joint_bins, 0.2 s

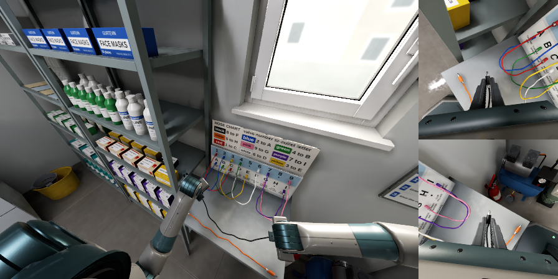R joints 67 32 -114 128 -146 92 3, 451 -169 952, 35 -17 -92, -92 -26 -30, 12. L joints 1 5 -8 125 -3 -103 69, 505 239 951, 39 8 -92, 82 -49 30, 13. Torso joints 934. Base. Camera 136 32 1672, 73 29 -61, 37 -93 0

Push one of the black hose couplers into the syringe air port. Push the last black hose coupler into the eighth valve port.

148 135 123 132 128 110 91 1 142 132 122 130 149 125 108 0 128 128 128 128
